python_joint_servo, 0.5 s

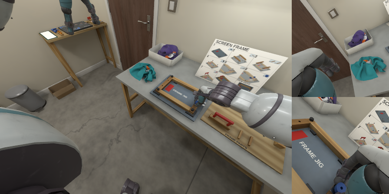R joints 98 46 -90 117 37 -71 74, 688 -86 65, 0 1 -100, 99 11 0, 16, tips 21 40 153, 34 76 154, 9 78 154. L joints 37 79 27 119 82 -95 24, 541 517 446, 0 0 -100, -100 0 0, 119, tips 21 13 152, 30 -130 154, 6 -130 154. Torso joints 451. Base. Camera 198 35 601, 55 29 -78, 46 -89 0
right.servo_j([1.710, 0.801, -1.573, 2.049, 0.652, -1.233, 1.296])
right.gripper.move(0.016)
right.move_thumb(0.021, 0.040, 0.153)
right.move_index(0.034, 0.076, 0.154)
right.move_middle(0.009, 0.078, 0.154)
left.servo_j([0.643, 1.387, 0.478, 2.080, 1.432, -1.661, 0.420])
left.gripper.move(0.119)
left.move_thumb(0.021, 0.013, 0.152)
left.move_index(0.030, -0.130, 0.154)
left.move_middle(0.006, -0.130, 0.154)
torso.move(0.451)
base.move(0.000, 0.000, 0.000)

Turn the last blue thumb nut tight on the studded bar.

right.servo_j([1.634, 0.560, -1.468, 1.923, 0.662, -1.933, 2.067])
right.gripper.move(0.018)
right.move_thumb(0.021, 0.039, 0.153)
right.move_index(0.034, 0.077, 0.154)
left.servo_j([0.645, 1.389, 0.478, 2.082, 1.434, -1.661, 0.423])
